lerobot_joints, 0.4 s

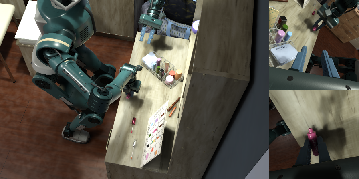R joints 98 41 -125 120 -101 61 1, 362 -167 32, 1 0 -100, 98 -20 1, 16. L joints 54 56 -63 110 -59 58 -33, 395 87 159, -12 -85 -51, -88 -14 45, 33. Torso joints 337. Base. Camera 556 -1139 1722, -9 51 -86, 98 18 1
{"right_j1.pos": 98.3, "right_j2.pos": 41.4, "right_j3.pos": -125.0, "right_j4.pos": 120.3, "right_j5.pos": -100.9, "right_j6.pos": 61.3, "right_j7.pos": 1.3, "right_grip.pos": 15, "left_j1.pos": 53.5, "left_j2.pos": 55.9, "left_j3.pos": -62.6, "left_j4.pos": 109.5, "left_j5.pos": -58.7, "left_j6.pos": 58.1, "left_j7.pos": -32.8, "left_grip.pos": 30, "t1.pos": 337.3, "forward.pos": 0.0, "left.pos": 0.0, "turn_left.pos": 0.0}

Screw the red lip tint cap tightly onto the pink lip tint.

{"right_j1.pos": 110.8, "right_j2.pos": 57.3, "right_j3.pos": -125.2, "right_j4.pos": 126.0, "right_j5.pos": -91.4, "right_j6.pos": 69.0, "right_j7.pos": -6.0, "right_grip.pos": 0, "left_j1.pos": 57.8, "left_j2.pos": 38.8, "left_j3.pos": -72.2, "left_j4.pos": 107.5, "left_j5.pos": -77.0, "left_j6.pos": 46.8, "left_j7.pos": -23.5, "left_grip.pos": 30, "t1.pos": 337.4, "forward.pos": 0.0, "left.pos": 0.0, "turn_left.pos": 0.0}
